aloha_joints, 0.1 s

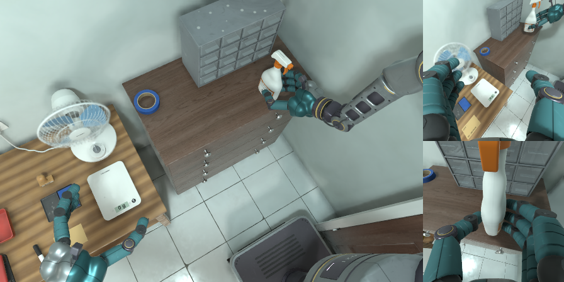R joints -4 66 -25 109 160 54 -86, 852 -202 959, 82 17 -54, 20 -98 1, 51, tips 0 -40 231, 37 41 235, 0 39 235, -37 35 234. L joints 62 37 11 90 50 61 -54, 657 573 1190, 63 -60 -48, -74 -65 -16, 181, tips 0 107 232, 37 -103 235, 0 -103 235, -37 -103 235. Torso joints 292. Camera 434 400 2095, 28 -21 -94, -49 -87 4
[1.086, 0.642, 0.184, 1.570, 0.873, 1.071, -0.947, 0.90, 0.000, 0.107, 0.232, 0.037, -0.103, 0.235, 0.000, -0.103, 0.235, -0.037, -0.103, 0.235, -0.072, 1.157, -0.428, 1.900, 2.794, 0.938, -1.496, 0.25, 0.000, -0.040, 0.231, 0.037, 0.041, 0.235, 0.000, 0.039, 0.235, -0.037, 0.035, 0.234, 0.292]

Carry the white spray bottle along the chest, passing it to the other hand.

[0.967, 0.606, 0.169, 1.594, 0.790, 0.994, -0.886, 0.82, 0.000, 0.101, 0.232, 0.037, -0.092, 0.235, 0.000, -0.092, 0.235, -0.037, -0.092, 0.235, -0.046, 1.143, -0.424, 1.864, 2.586, 0.924, -1.461, 0.18, 0.000, -0.020, 0.226, 0.037, 0.031, 0.233, 0.000, 0.028, 0.232, -0.037, 0.025, 0.231, 0.292]
